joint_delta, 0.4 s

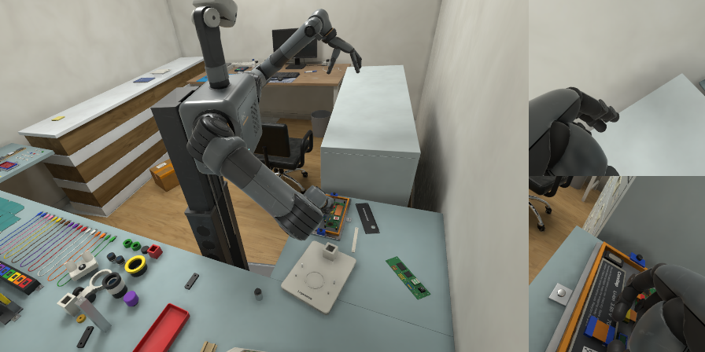R joints 55 33 -111 99 1 -26 69, 350 79 29, -3 2 -100, 38 92 1, 9, tips 17 28 107, 26 64 109, 6 43 72, -13 40 65. L joints -17 76 51 126 85 -91 21, 428 456 525, 0 0 -100, -100 0 0, 96, tips 17 13 122, 29 -106 123, 6 -107 125, -18 -107 121. Torso joints 791. Base. Camera 386 -788 877, -24 78 -58, 97 20 -12

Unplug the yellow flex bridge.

R562459497466579506484497t501504499i500495498m500501502r500501501 L500500500499500500500500 B500500500
